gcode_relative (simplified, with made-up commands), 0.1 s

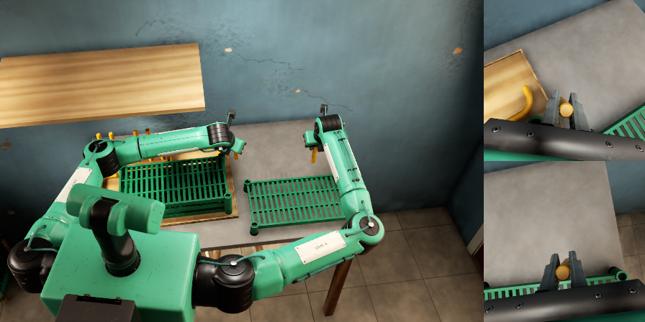R 725 -474 142, 41 11 -91, 25 -97 0, 15. L 705 -189 135, 55 -21 -81, -41 -91 -5, 15. Base. Camera -440 -330 1363, 66 7 -75, 10 -99 0

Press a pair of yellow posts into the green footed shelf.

T1 G91 G1 X-2.7 Y-23.5 Z-1.4 A-0.2 B-0.2 C-0.3 S0.0
T2 G91 G1 X-16.5 Y-12.6 Z1.4 A0.7 B1.6 C-0.7 S0.4
